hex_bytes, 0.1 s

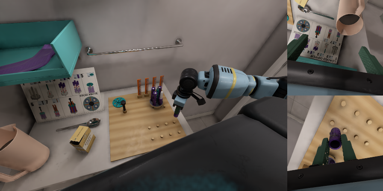R 187 489 375, 0 100 0, -53 0 -85, 26. L -449 212 108, -16 91 39, -93 0 -37, 110. Base. Camera 643, 0 71 70, 100 0 0

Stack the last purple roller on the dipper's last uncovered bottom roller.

740769773800800800CFE800800800800800800000800800800
